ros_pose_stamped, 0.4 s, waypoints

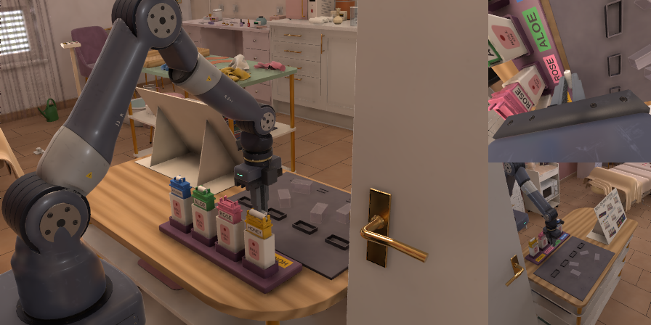R 533 -59 100, 1 0 -100, 100 -9 1, 12. Base. Camera -258 -742 647, 68 63 -38, 66 -75 -5
pose: {position: {x: 0.5326, y: -0.0588, z: 0.1001}, orientation: {x: 0.739, y: 0.674, z: 0.004, w: 0.004}}
gripper: {position: 0.0116}
base: {forward: 0.0000, left: 0.0000, turn_left: 0.000}

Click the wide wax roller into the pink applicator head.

pose: {position: {x: 0.4780, y: -0.0519, z: 0.1744}, orientation: {x: 0.739, y: 0.674, z: 0.001, w: 0.001}}
gripper: {position: 0.0000}
base: {forward: 0.0000, left: 0.0001, turn_left: 0.000}
